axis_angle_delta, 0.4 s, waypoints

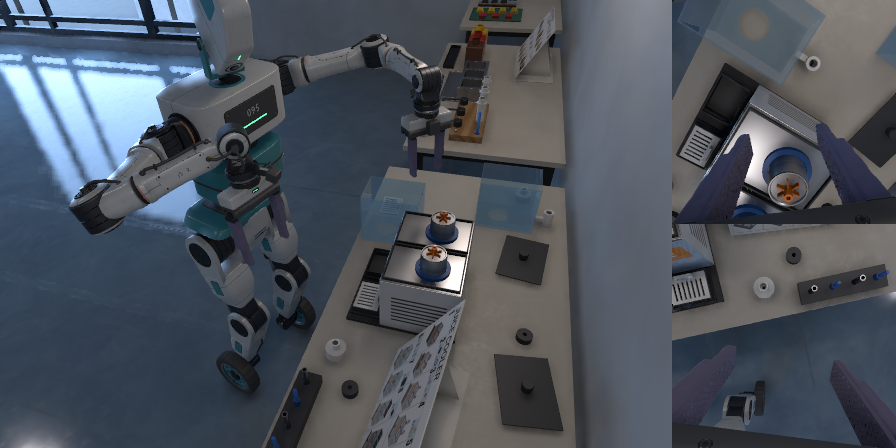R 424 -301 1099, 15 -2 -99, -10 -100 0, 100. L 572 214 1057, 5 -3 -100, 56 83 1, 68. Base. Camera 1040 -854 1809, -46 62 -63, 83 56 -6

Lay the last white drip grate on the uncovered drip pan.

right position: 0.0 0.0 0.0
left position: -6.3 4.8 -2.5; rotation: 0.32 0.31 -0.90 25.0
base: 0.0 0.0 0.0
